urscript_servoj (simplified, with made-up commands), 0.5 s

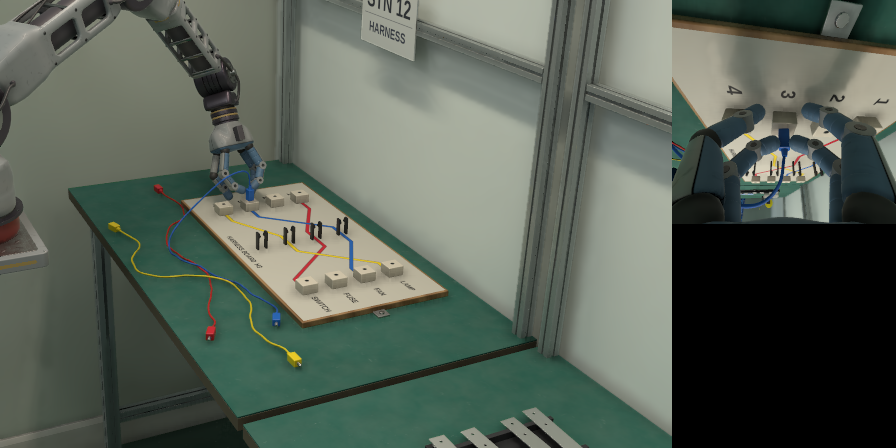R joints -32 62 74 -29 58 43, 849 247 47, 7 -45 -89, 99 14 1, 38, tips 18 -27 147, 18 27 147, -18 13 140, -18 -13 140. Torso joints 473. Base. Camera 54 -1577 817, 45 80 -39, 88 -48 4
servoj([-0.5535, 1.0869, 1.2913, -0.5147, 1.0171, 0.7507])
rq_move(178)
set_thumb([0.018, -0.027, 0.147])
set_index([0.018, 0.027, 0.147])
set_middle([-0.018, 0.013, 0.140])
set_ring([-0.018, -0.013, 0.140])
set_torso([0.473])
set_base([0.000, 0.000, 0.0000])

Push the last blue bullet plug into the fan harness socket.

servoj([-0.5677, 1.0708, 1.2785, -0.5006, 1.0476, 0.7373])
rq_move(176)
set_thumb([0.018, -0.028, 0.147])
set_index([0.018, 0.028, 0.147])
set_middle([-0.018, 0.027, 0.147])
set_ring([-0.018, -0.027, 0.147])
set_base([0.000, 0.000, 0.0002])
